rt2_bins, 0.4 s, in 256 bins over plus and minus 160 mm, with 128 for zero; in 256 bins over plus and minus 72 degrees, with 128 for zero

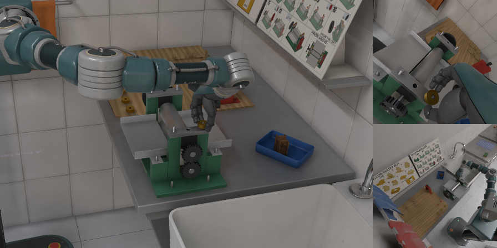R 494 -379 1029, -1 0 -100, -10 99 0, 34, tips 15 22 124, 23 71 125, 6 71 125, -10 40 66, -21 39 60. Base. Camera -19 -1477 1739, 33 79 -51, 93 -36 6

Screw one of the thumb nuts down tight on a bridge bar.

0 127 128 128 128 127 209 165 128 128 128 128 128 128 128 128 128 128 128 128 128 128 128 128 128 128
